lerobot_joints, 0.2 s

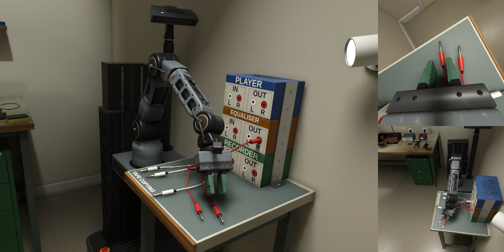R joints 4 20 101 -24 27 36, 608 -72 61, 54 -22 -81, -38 -93 0, 24. Torso joints 370. Base. Camera 1089 -533 431, -77 57 -28, 58 81 6
{"j1.pos": 3.9, "j2.pos": 19.9, "j3.pos": 101.0, "j4.pos": -23.8, "j5.pos": 26.8, "j6.pos": 36.4, "grip.pos": 25, "t1.pos": 369.7, "forward.pos": 0.0, "left.pos": 0.0, "turn_left.pos": 0.0}

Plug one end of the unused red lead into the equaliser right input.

{"j1.pos": 3.9, "j2.pos": 20.2, "j3.pos": 101.0, "j4.pos": -24.5, "j5.pos": 26.7, "j6.pos": 37.4, "grip.pos": 25, "t1.pos": 369.8, "forward.pos": 0.0, "left.pos": 0.0, "turn_left.pos": 0.0}
